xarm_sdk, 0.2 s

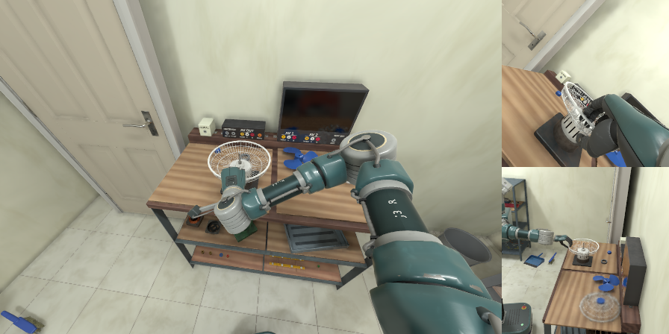R 559 -2 141, 56 -10 -82, 83 5 56, 19, tips 15 31 124, 24 67 125, 7 62 125, -12 59 121, -27 64 109. Base. Camera 137 -14 594, 74 -10 -67, -14 -99 0
arm.set_servo_cartesian([559.1, -1.7, 141.2, 145.7, 6.1, 89.0])
arm.set_gripper_position(166)
arm.move_thumb(14.8, 31.1, 123.8)
arm.move_index(24.3, 67.2, 124.7)
arm.move_middle(7.0, 62.4, 124.6)
arm.move_ring(-12.2, 58.9, 120.9)
arm.move_little(-27.2, 63.6, 109.3)
base.move(0.0, 0.0, 0.0)

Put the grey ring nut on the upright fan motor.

arm.set_servo_cartesian([558.8, -2.0, 141.4, 145.7, 6.0, 89.2])
arm.set_gripper_position(331)
arm.move_thumb(15.1, 21.2, 124.7)
arm.move_index(21.3, 74.2, 125.7)
arm.move_middle(5.4, 72.0, 125.6)
arm.move_ring(-12.1, 72.1, 121.9)
arm.move_little(-27.2, 73.6, 109.3)
